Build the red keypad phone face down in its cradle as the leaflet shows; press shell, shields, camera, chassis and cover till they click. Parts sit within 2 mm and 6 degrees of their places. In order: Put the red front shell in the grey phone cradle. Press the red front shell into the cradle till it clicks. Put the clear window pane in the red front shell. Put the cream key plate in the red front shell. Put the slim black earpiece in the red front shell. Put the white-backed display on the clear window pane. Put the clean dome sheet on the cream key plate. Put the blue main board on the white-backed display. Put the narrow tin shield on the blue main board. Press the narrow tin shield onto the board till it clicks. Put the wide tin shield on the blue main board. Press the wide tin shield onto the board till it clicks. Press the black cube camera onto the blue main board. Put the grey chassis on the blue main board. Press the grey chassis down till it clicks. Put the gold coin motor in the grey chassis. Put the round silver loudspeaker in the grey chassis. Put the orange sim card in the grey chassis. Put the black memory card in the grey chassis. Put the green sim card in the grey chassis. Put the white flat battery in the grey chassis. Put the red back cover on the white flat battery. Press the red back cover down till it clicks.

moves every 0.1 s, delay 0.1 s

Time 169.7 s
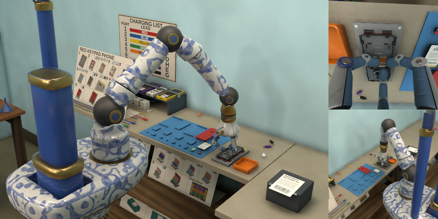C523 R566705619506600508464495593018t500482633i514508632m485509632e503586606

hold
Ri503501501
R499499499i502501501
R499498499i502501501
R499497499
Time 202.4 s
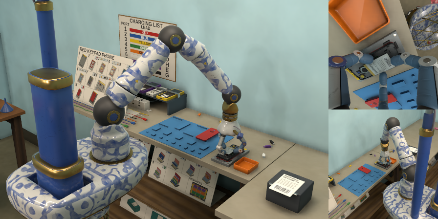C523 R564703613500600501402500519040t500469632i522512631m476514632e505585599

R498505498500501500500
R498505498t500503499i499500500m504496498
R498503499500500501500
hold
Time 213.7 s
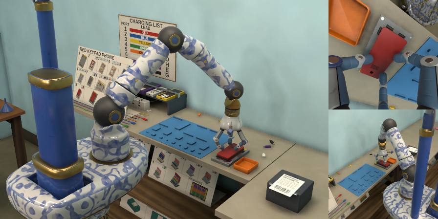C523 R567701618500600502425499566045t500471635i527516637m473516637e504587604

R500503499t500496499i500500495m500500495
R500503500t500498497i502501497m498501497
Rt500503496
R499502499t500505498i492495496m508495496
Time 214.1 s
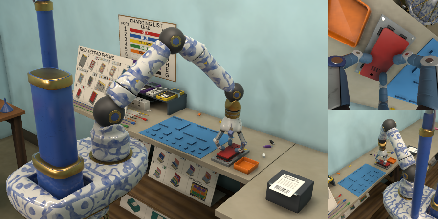C523 R567703618500600502425499566044t500469633i525515633m475515632e505588604

R499502499t500500501i499500500m501500500
R499503499t500503499i497498499m503498499
R499504499t500500501i504502502m496502502
R499505499t500501500
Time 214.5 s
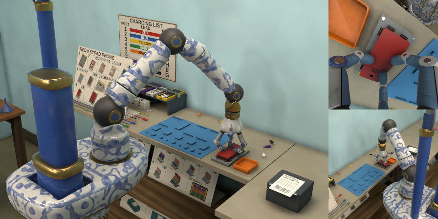C523 R567704618500600502425499566037t500472632i522513632m478513631e506588604

R499506499t500499500
R499508499
R499509499t500498501m498501501
R499509499t500498502i503502502m497502502
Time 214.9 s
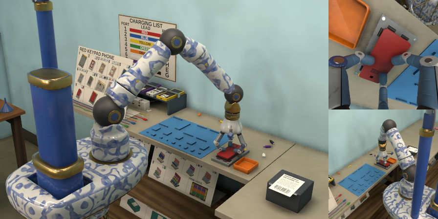C523 R567705618500600502425499566039t500472631i523514631m477514631e506589604

Rt500498503i503502503
Ri504502503m497502503
Rt500497504i504502504
Rm496502504
Rt500496504i505502504
Rt500496504i505502504m495502504
R498507500i506502505m495502504
R498502499t500495504i506503505
R498495499t500492504i509505505m492504504
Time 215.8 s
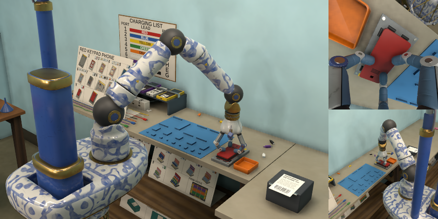C523 R567704618500600502425499566039t500472632i524514632m476514632e506588604

R497482498t500487508i515508509m486508509
R495468496500500500500t500486510i517510513m486508512
R488458492t500487510i512507510m488507510e479480497
R480456488t500493506i504503505m495503505
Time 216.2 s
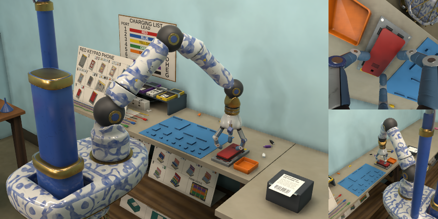C523 R565694617500600502425499566074t500457642i541523644m461522644e499581602

R474456485
R471458482i498499500
R472465483
R473472484
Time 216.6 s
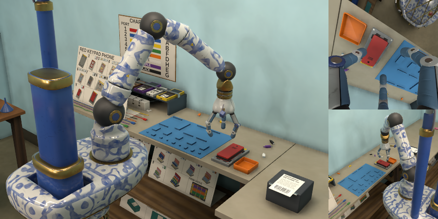C523 R554676610501600502425499566081t500452647i542524647m458524646e483569594

R479483488
R485492491
R493498495
hold
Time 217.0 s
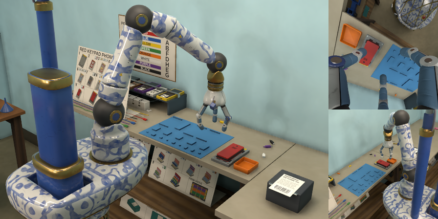C523 R547669606500600502425499566080t500452647i542524647m458524646e476566589

hold
hold
hold
hold
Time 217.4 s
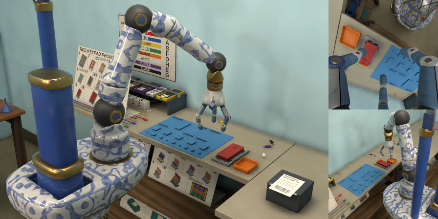C523 R547669606500600501425499566080t500452647i542524647m458524646e477566589

hold
hold
hold
hold
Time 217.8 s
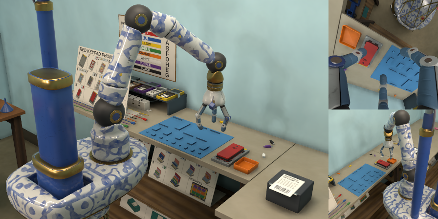C523 R547669606500600501425499566080t500452647i542524647m458524646e477566589

hold
hold
hold
hold
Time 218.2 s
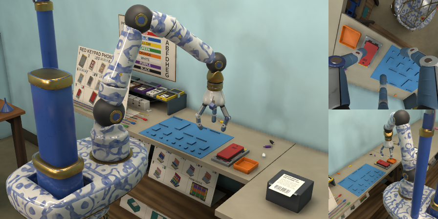C523 R547669606500600501425499566080t500452647i542524647m458524646e477566589

done
